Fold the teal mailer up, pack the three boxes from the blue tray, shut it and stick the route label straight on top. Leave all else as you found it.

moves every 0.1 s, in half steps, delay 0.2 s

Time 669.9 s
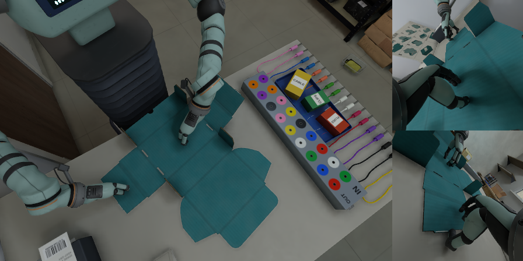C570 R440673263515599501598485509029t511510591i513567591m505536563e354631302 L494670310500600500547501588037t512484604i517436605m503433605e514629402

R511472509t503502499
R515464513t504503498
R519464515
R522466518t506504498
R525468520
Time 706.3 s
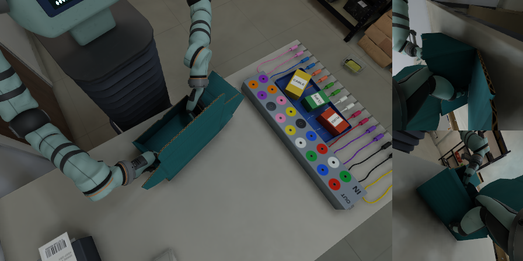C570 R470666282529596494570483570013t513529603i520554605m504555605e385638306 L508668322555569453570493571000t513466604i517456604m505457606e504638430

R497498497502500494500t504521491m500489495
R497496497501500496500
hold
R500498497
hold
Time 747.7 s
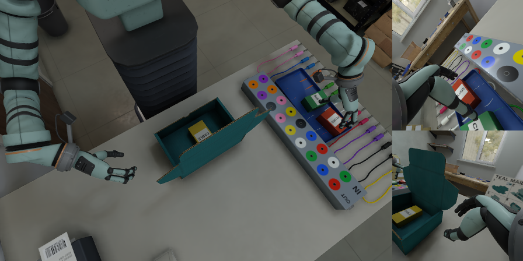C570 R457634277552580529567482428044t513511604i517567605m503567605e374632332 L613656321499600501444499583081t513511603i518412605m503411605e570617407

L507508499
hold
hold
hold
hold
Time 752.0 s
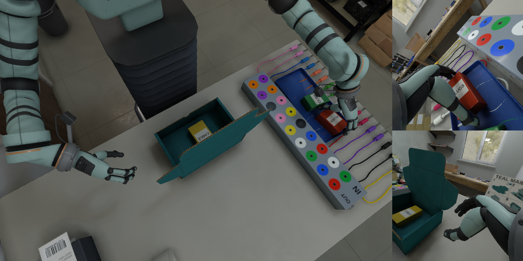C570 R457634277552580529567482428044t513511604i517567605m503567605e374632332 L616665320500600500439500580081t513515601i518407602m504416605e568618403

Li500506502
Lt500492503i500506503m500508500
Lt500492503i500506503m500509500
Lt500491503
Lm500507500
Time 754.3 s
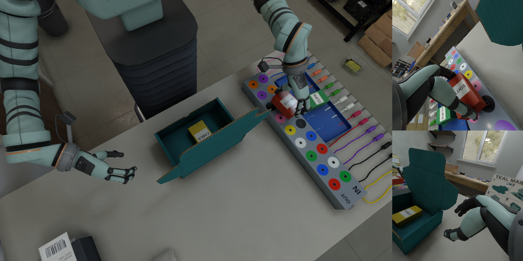C570 R457634277552580529567482428044t513511604i517567605m503567605e375632332 L566646327501600500442501581081t513510603i518414605m503418605e558631415

L389492502
L394494484500502500500
L397494468500504500500
L401496456
L403496453501504503500e453498433
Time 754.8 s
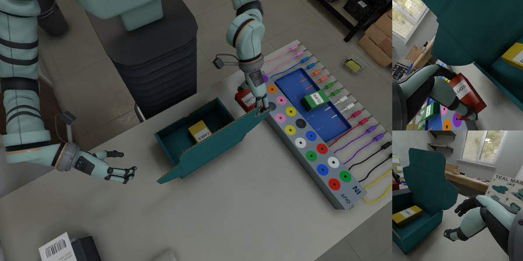C570 R457634277552580529567482428044t513511604i517567605m503567605e375632332 L537644325501600500444501583081t513511603i518414605m503418605e543638405

L410496456t500489503i499503501e483482437
L446496474500502500500e498484461
hold
hold
hold
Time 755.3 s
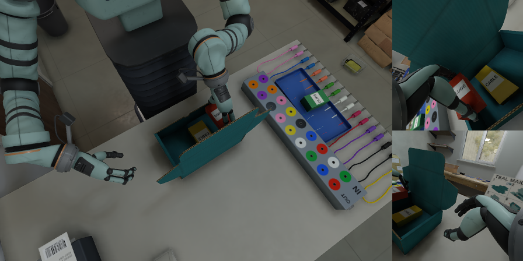C570 R456634277552580529567482428044t513511604i517567605m503567605e375632332 L518644316501600501446500584081t513511603i517414605m503418605e537636393

hold
hold
hold
L502498501
hold
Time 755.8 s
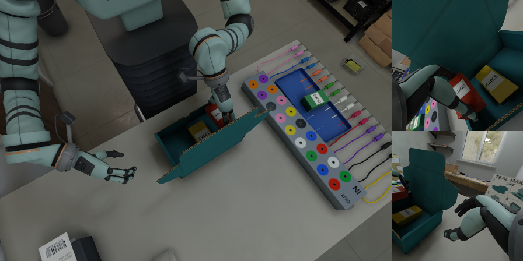C570 R457634277552580529567482428044t513511604i517567605m503567605e374632332 L519644316500600500446500584081t513511603i517414605m503418605e537636393

hold
hold
L503522499
L503546495500502500500
L502562496
L502568501
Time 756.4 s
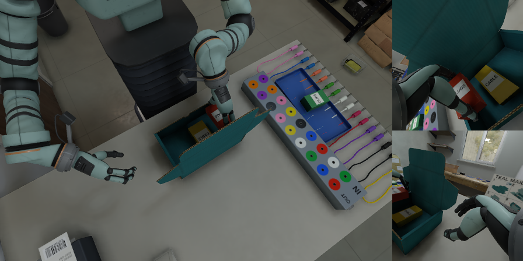C570 R457634277552580529567482428044t513511604i517567605m503567605e375632332 L519649315500600501446500584081t513511603i517414605m503417605e540636394

L500556504e519498516
L498538504
L496526500
L492518498
L494508499
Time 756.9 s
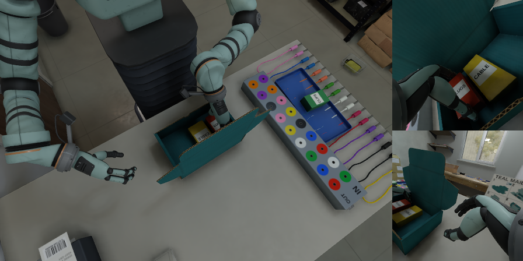C570 R457634277552580529567482428044t513511604i517567605m503567605e375632332 L519664314500600501446500584081t513511603i517414605m503417605e543636398

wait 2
Lt501492502i500503501m500505501
L499502502500500500500t500497501i500501500m500502500
L499500502t500501500i500499500m500499500
L499496502i500499500m500498500
L499476502t500502499i500498499m500498500
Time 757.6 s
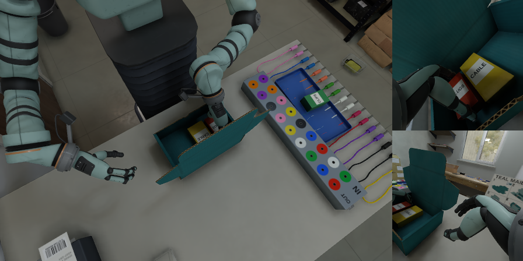C570 R457634277552580529567482428044t513511604i517567605m503567605e375632332 L518665314500600500447500585081t511512603i516413605m503417606e542636397

L501458503i500497499m500497500
L500468504t500505497i501495497m500493499
L500486504t501502498m500491497
Lt501500499i501497498
hold
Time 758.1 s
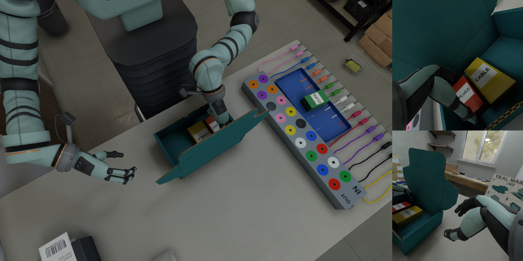C570 R457634277552580529567482428044t513511604i517567605m503567605e375632332 L518660314500600500447500585081t511515601i516409604m503413605e541636396

Lt503499501
Lt504500501
L501494503t500498502i501500500m500501501
L508464506t499490504i501506502m500506503e505496496
L519428512t498488503m500511503e503494490
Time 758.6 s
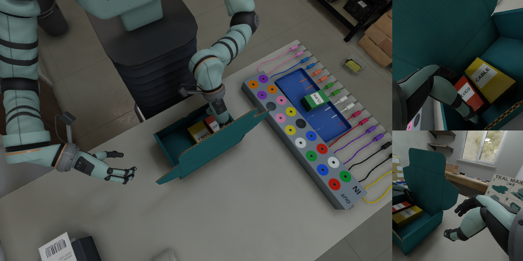C570 R457634277552580529567482428044t513511604i517567605m503567605e375632332 L518659314500600500447500585081t515515601i517410604m503406603e541636396

L546436528500502500500t499494502i500505501m500511502
L577468544500504500500m500504500
L593490552500506500500i500499499m500503500
L596496554500506500500t500499500e569478571
L599500544500504500500t500496500i500497498e566470568
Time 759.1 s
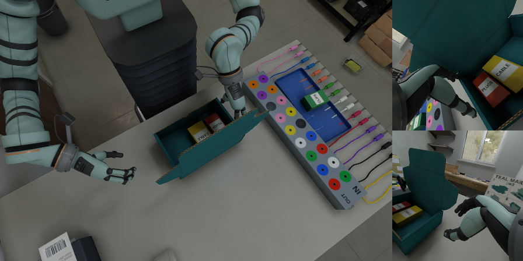C570 R457634277552580529567482428044t513511604i517567605m503567605e375632332 L533648322500600500449500586076t513507604i518420607m503416605e550634405

L600504533500504500500i500497498
L602508525500504500500t500497501i500494499
L601508522501506498500t500490502i500501500m500505500
L603508523501506498500t500499500i500496499m500501500
L604508522498504499500t500501499i500500499
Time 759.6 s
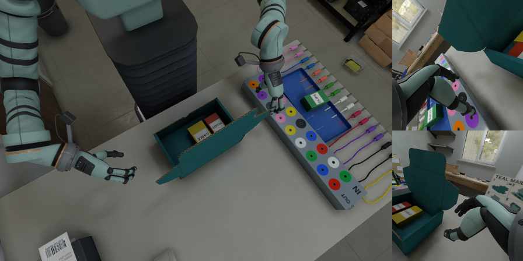C570 R457634277552580529567482428044t513511604i517567605m503567605e375632332 L561650331500600500454499589071t513502605i518418606m503419605e565625422

L604510522498504499500t500501500i500499500m501500500
L604508522500504500500t500490501i500507501m500504500
L603508523500504500500t500501499i500501499m500499499
L601510522501504498500t500498500i500501500m500501500
L589524519499504497500t500507499i500496499m500497500
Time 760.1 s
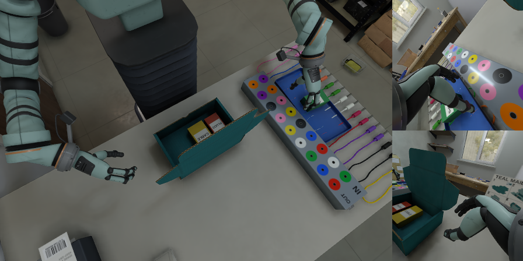C570 R457634277552580529567482428044t513511604i517567605m503567605e375632332 L591653337499600500458500591061t513496606i517422607m503422605e573616431

L571540516498504499500t500505499i500498499
L542532510m500498500
L513510505
hold
hold
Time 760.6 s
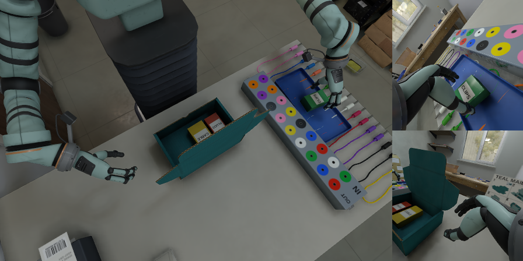C570 R457634277552580529567482428044t513511604i517567605m503567605e375632332 L607660340499600500460500592071t512503604i518419605m503419605e574615431

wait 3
L497498501
hold
L497496501
hold
hold
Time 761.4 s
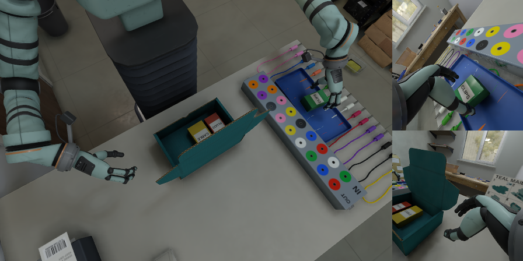C570 R457634277552580529567482428044t513511604i517567605m503567605e375632332 L606660340500600500460500592072t512503604i518419605m503419605e574615431

hold
Lt500501500i500498500m500499500
Lt500504500i500495500m500496500
Lt500506499i500494499m500494500
Lt501506499i500494499m500493500
Lm500495500
hold
Lt500501500
hold
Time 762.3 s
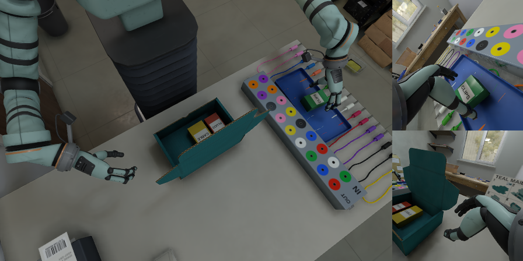C570 R457634277552580529567482428044t513511604i517567605m503567605e375632332 L606660340500600500460500592081t513510603i518411604m503411605e574615431

L498500504t500491501i500504501m500504500
L496508507t500495501i500505501
L494514508t500494501m500505500
L495518504i500506500m500505500
L498518504t500498500i500506500m500505500
L499516502t500498500m500505500
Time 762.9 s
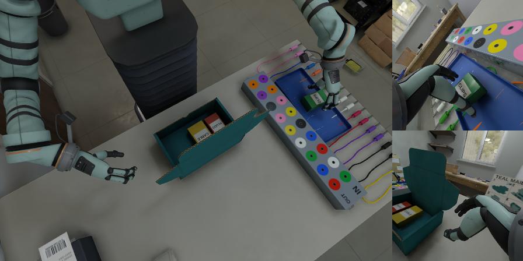C570 R457634277552580529567482428044t513511604i517567605m503567605e375632332 L606663341500600500460500592076t513505604i518417605m503416605e573616431

L498510499t500498500i500505500m500505500
Lt500498499i500505500m500505500
L499498502t500497500i500505500m500505500
Lt500496500i500505500m500505500
Lt500496500i500505500m500505500
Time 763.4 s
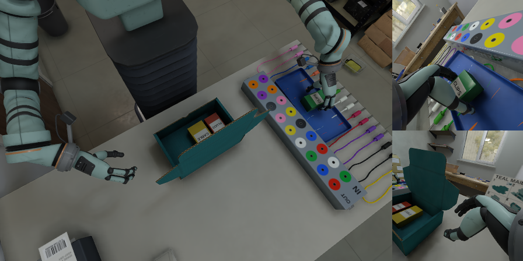C570 R457634277552580529567482428044t513511604i517567605m503567605e375632332 L606666341500600500460500592064t513501605i518425605m503423605e572618431

Lt500496500i500505500m500505500
Lt500496500i500505500m500505500
Lt500496500i500505500m500505500
Lt500496500i500505500m500505500
Lt500496500i500505500m500505500
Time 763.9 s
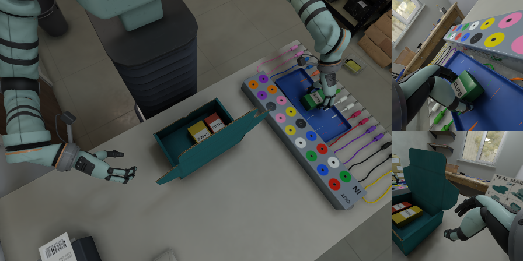C570 R457634277552580529567482428044t513511604i517567605m503567605e375632332 L606667341500600500460500592051t513495605i517432605m504431605e572618431

Lt500496500i500505500m500505500
Lt500501500i500499500m500505500
Lt500496500i500502500m500501500
Lt500491499i500505499m500501499
Lt500485499i500508499m500502499
Lt500487499m500503499
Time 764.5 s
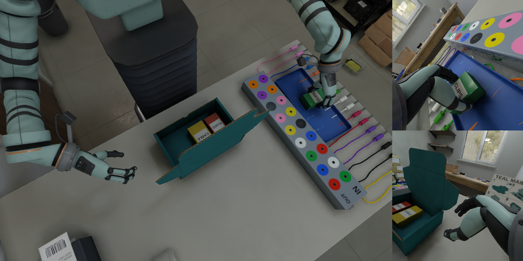C570 R457634277552580529567482428044t513511604i517567605m503567605e375632332 L606666341500600500460500592047t513494605i518435605m504435606e572618431

Lt500487499i500509499m500506499
Lt501487499
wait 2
L499470502
L495442502
L479426498
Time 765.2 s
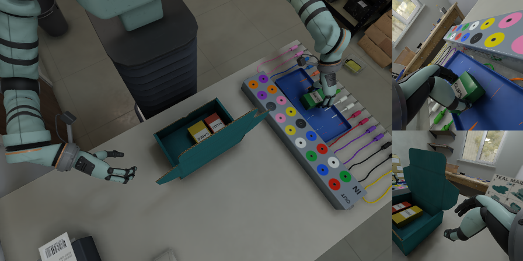C570 R457634277552580529567482428044t513511604i517567605m503567605e375632332 L606664341500600500460500592044t513492605i518436605m503435605e572617431

L456424493
L425446489500498500500e500500500
L400472485500496500500
L393486481500496500500
L393488481502496501500
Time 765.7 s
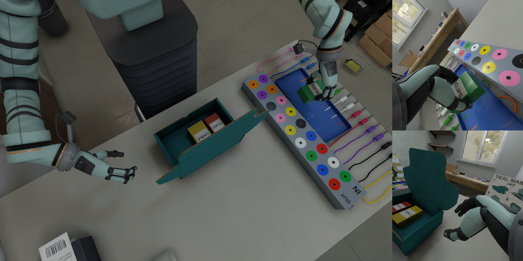C570 R457634277552580529567482428044t513511604i517567605m503567605e375632332 L591649338501600500458500591044t513492605i518436605m503435605e574614433

L392488483
L392488483499498502500
L393486481499496502500
L393486481500496500500
L395488478500496500500
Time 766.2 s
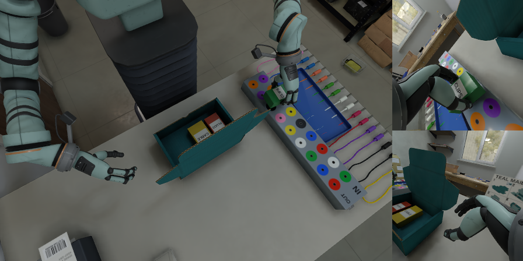C570 R457634277552580529567482428044t513511604i517567605m503567605e375632332 L561647333500600500455500589044t513492605i518436605m503435605e568622423

L397492469499496502500
L400494458501496503500
L404496451502496501500
L405498449500496500500
L405498449
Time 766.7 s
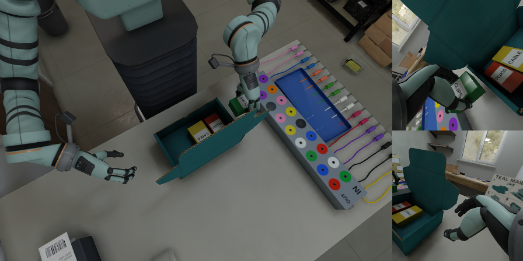C570 R457634277552580529567482428044t513511604i517567605m503567605e375632332 L533645322500600501451500587044t513492605i518436605m503435605e555631403

L405496449499496502500
L407496450e439490426
L407496450498496499500e452474426
L407496448e443474431
L407496448499496502500e433474439
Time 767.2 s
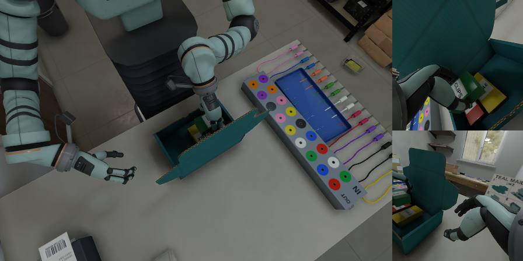C570 R457634277552580529567482428044t513511604i517567605m503567605e374632332 L506646307501600501448500585044t513492605i518436605m503435605e536630382

L414496454e442468443
L448496474499498502500e472474463
L487498495
L503498504
hold
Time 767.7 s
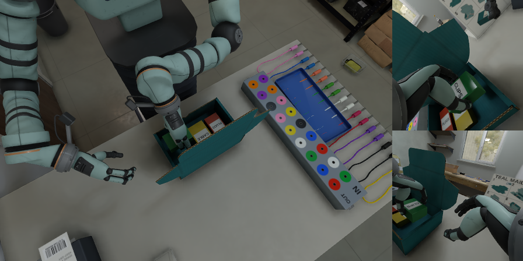C570 R456634277552580529567482428044t513511604i517567605m503567605e375632332 L488646297501600501446500584044t513492605i518436605m503435605e524624370

hold
hold
hold
L504496502
hold
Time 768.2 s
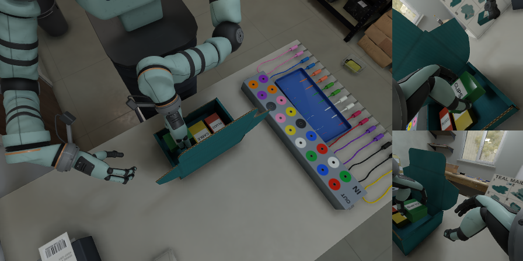C570 R457634277552580529567482428044t513511604i517567605m503567605e374632332 L489646297500600500446500584044t513492605i518436605m503435605e524624370

hold
hold
hold
L503520499498496499500
L505546496500494500500
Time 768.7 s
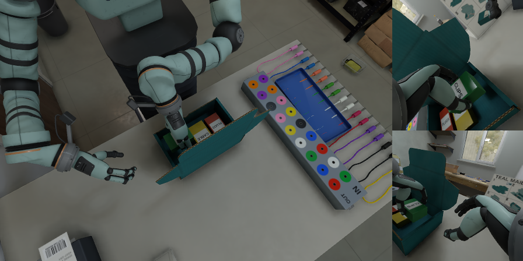C570 R457634277552580529567482428044t513511604i517567605m503567605e374632332 L489646297500600500446500584044t513492605i518436605m503435605e525624370

L505562498500496500500
L504568502e512502506
L503556504
L504538505
L505526507
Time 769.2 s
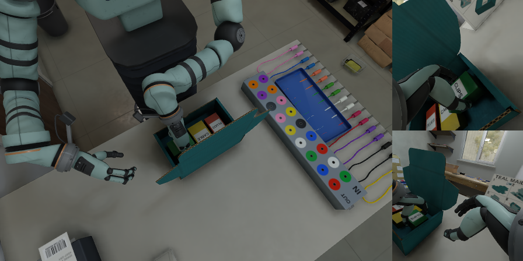C570 R457634277552580529567482428044t513511604i517567605m503567605e375632332 L490662296501600500443500582044t513492605i518436605m503435605e526625372

L507516508
L506506505
hold
L501498503
hold
